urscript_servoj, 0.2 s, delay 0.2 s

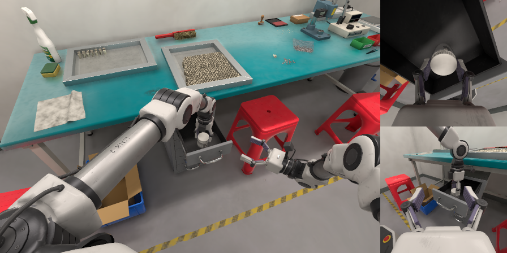R joints 93 -6 74 -77 86 19, 607 23 731, 12 99 0, 99 -12 0, 86. L joints 88 -1 39 0 -48 6, 703 233 578, 0 0 -100, 9 -100 0, 56. Torso joints 516. Camera 128 34 1327, 61 29 -74, 43 -90 0
servoj([1.6270, -0.1118, 1.2862, -1.3470, 1.5009, 0.3286]) # right
rq_move(26) # right
servoj([1.5297, -0.0228, 0.6770, 0.0023, -0.8464, 0.1127]) # left
rq_move(106) # left
set_torso([0.516])

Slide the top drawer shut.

servoj([1.6283, -0.1119, 1.2882, -1.3467, 1.5012, 0.3275]) # right
servoj([1.5286, -0.0225, 0.6759, 0.0011, -0.8470, 0.1116]) # left
rq_move(42) # left
